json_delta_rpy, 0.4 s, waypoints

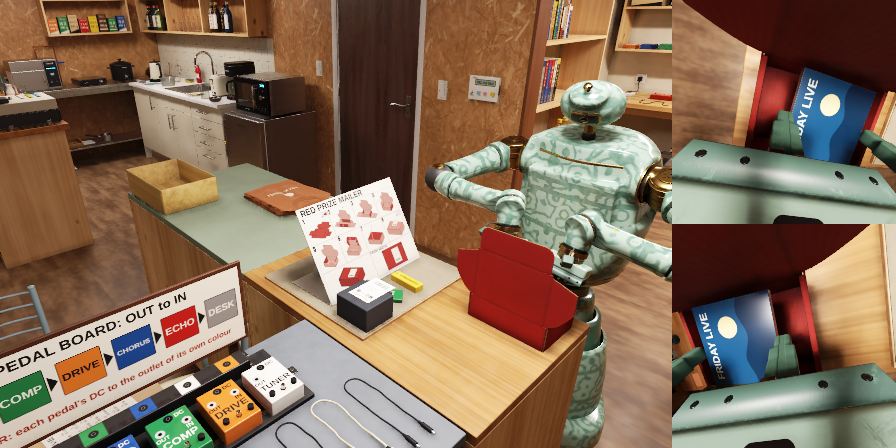R 460 13 106, 25 17 -95, 7 -99 -15, 0. L 454 158 107, 29 -11 -95, 8 -99 14, 0. Base. Camera 1517 671 814, -54 -74 -42, -80 60 -2

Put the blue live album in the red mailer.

{"right": {"position": {"x": 10.0, "y": 5.0, "z": -30.0}, "rotation": {"roll": 0.6, "pitch": 0.0, "yaw": -0.3}}, "left": {"position": {"x": 4.0, "y": -3.0, "z": -30.0}, "rotation": {"roll": -0.6, "pitch": 0.1, "yaw": 0.4}}}
